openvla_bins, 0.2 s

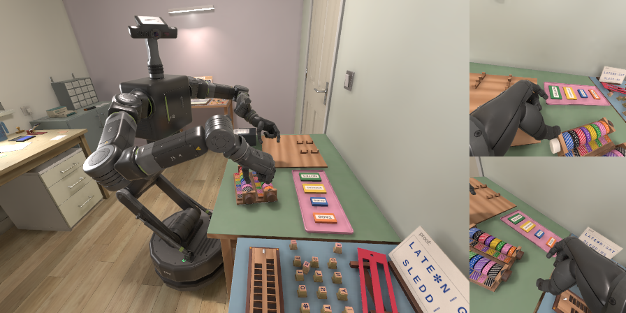R 75 70 650, 4 74 67, 100 -9 3, 32, tips 15 14 125, 15 79 125, 6 44 74, -10 41 66, -22 39 59. L 162 -74 983, 9 92 -37, -100 8 -3, 43, tips 15 -7 124, 15 -87 125, 6 -43 74, -10 -40 66, -21 -39 60. Base. Camera 547, -6 -88 -46

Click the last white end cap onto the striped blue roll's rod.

done
